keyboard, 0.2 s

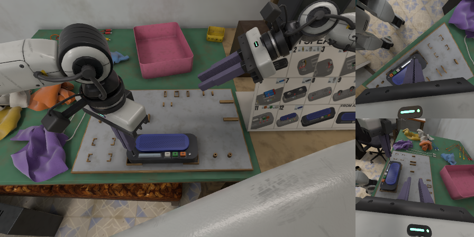R 72 327 365, -78 63 4, 3 -3 100, 26. L -125 397 206, 0 100 0, -87 0 48, 2. Base. Head -21 54. Camera 513, 0 81 59, 100 0 0

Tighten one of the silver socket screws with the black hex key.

L> r2 q1 x2
